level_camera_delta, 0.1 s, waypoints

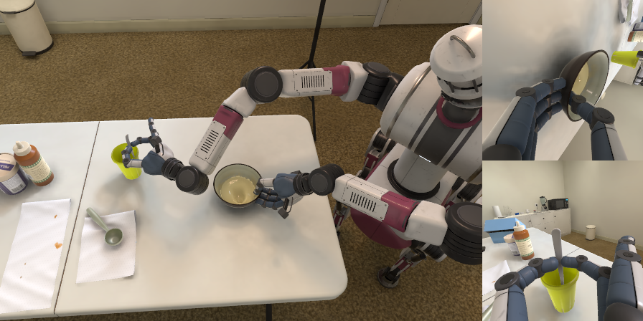R -307 812 678, -82 4 57, 57 1 82, 3, tips 0 -15 128, 23 91 138, 0 5 131, -23 90 138. L 76 911 575, -65 71 26, -66 -70 26, 2, tips 0 12 145, 23 -4 145, 0 -8 146, -23 -6 146. Camera 967, 1 79 61, 100 -2 0

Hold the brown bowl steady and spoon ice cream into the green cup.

R488461507499500500497t500504497i500505496m500494497r500499501 L501499500500500500498t500487494i500506497m500511495r500506498
